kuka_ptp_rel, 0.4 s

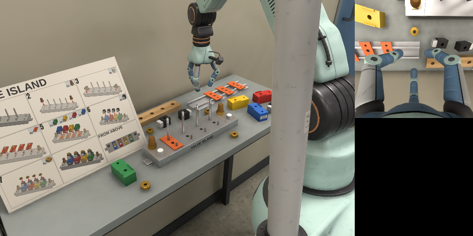R joints 14 26 100 3 48 -76, 473 -121 108, -1 1 -100, 50 87 0, 53, tips 0 -34 146, 30 17 147, -30 17 146. Torso joints 280. Base. Camera -241 555 586, 66 -52 -54, -63 -78 -3

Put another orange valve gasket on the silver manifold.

PTP_REL {A1 6.52, A2 9.70, A3 -12.29, A4 0.77, A5 2.31, A6 -6.41}
GRIP(52.7)
